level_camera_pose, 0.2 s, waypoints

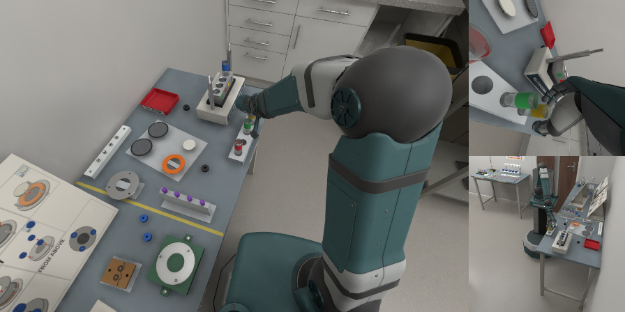R 65 591 558, 34 85 40, -76 0 64, 44, tips 15 18 124, 24 76 126, 6 76 125. Base. Camera 1462, 0 85 53, 100 0 0
R516648390534585540424500564044t500500500i500500500m500500500 B500500500

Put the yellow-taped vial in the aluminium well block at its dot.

R516647389534585540424500564029t500508500i500490500m500493500
